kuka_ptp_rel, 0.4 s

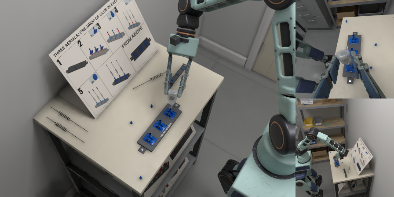R joints 46 39 27 101 17 75 -138, 417 -33 146, -23 67 -71, 95 33 -1, 31. Torso joints 389. Base. Camera 111 557 1084, 32 -45 -83, -82 -57 0

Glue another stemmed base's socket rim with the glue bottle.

PTP_REL {A1 -1.05, A2 -1.58, A3 1.05, A4 1.64, A5 1.27, A6 -0.97, A7 1.39}
GRIP(27.3)
